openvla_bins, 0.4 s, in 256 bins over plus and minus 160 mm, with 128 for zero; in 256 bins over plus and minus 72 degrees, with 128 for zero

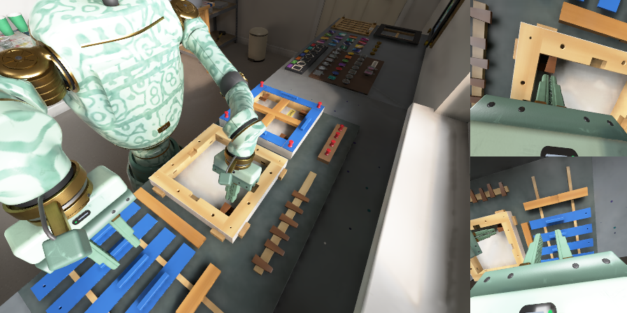R -169 138 312, 16 73 66, -57 62 -54, 26. L -11 107 570, -14 79 59, -83 -43 37, 3. Base. Camera 562, 1 -65 -76

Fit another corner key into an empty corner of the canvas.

128 128 128 128 128 128 61 175 117 127 128 94 89 60 128 128 128
